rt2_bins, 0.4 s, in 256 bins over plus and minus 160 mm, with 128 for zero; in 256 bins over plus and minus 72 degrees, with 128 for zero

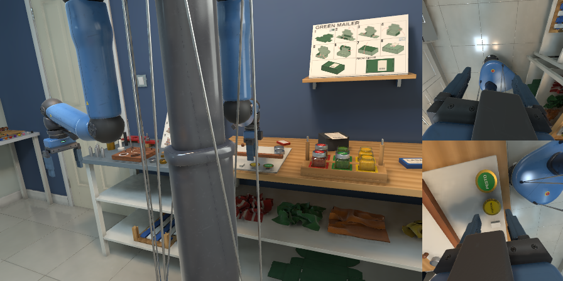R 309 -383 865, 0 0 -100, -69 72 0, 56. L 345 375 945, 0 0 -100, 52 -86 0, 94. Base. Camera -803 215 1284, 91 -33 -26, -36 -93 -7

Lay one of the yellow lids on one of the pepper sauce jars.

0 128 129 127 128 128 128 103 128 128 128 128 128 128 0 128 128 128
